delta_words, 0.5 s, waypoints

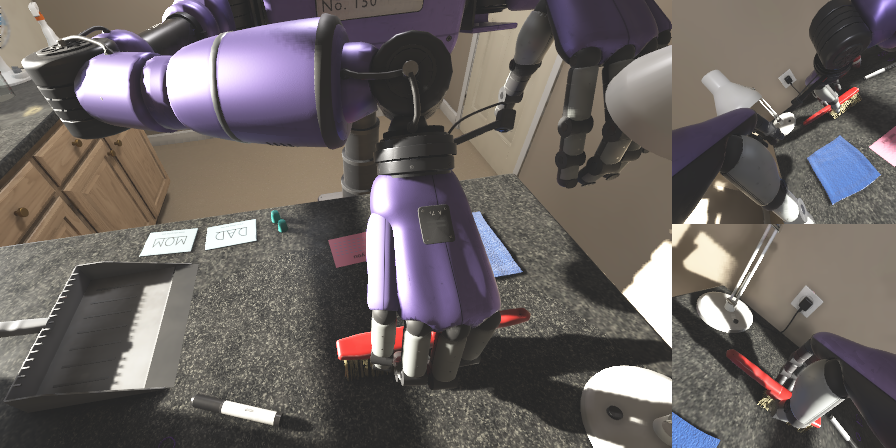R 101 451 220, -5 100 -1, 13 0 -99, 34, tips 26 48 218, 37 108 220, 7 108 220, -22 111 213, -48 115 191. L 300 291 471, 0 100 0, -14 0 99, 168, tips 26 19 216, 37 -182 218, 7 -183 219, -22 -184 213, -49 -181 180. Camera 1423, -5 70 71, 100 7 0

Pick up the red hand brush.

R right 0 close 19t503536489i499483494m500492496r501489499l500492500 L right 0 tipaway 0
